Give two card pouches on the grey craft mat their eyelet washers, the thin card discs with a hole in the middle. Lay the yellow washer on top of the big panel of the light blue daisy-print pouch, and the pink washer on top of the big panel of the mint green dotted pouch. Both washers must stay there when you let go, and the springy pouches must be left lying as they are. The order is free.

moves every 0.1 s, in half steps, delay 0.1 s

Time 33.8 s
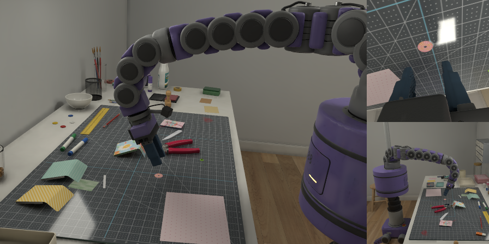C521 R490615474542590496512498599040e510522472

hold
Re487488494
hold
hold
R503508497500500500470
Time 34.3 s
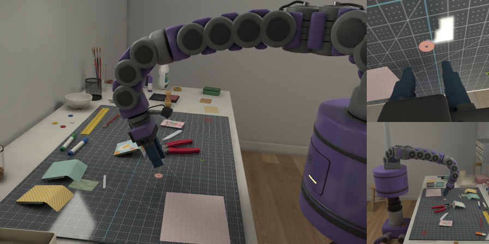C521 R491615474544590496508500600040e509523471

R504522500
R504530500
R505530498
R505526498
R503520499
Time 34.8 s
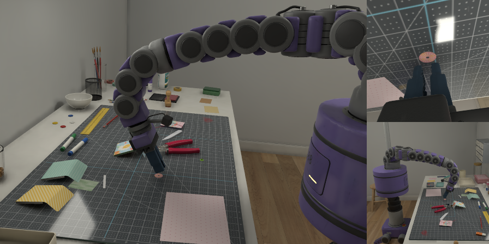C521 R491623474544590496508500600009e508529471

R503512499
R501506498
hold
hold
hold
R503498499
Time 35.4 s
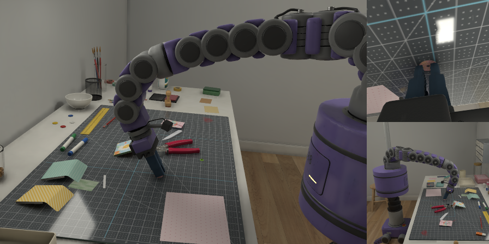C521 R491625474544590496508500600009e508531471

R503502499
hold
R501504498
hold
hold
hold
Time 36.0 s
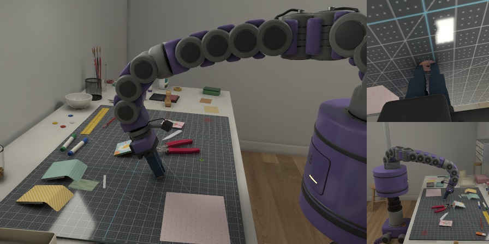C521 R491625474544590496508500600009e508532471

hold
R503504497
R507504499
R510504498
R512504497
R514504498
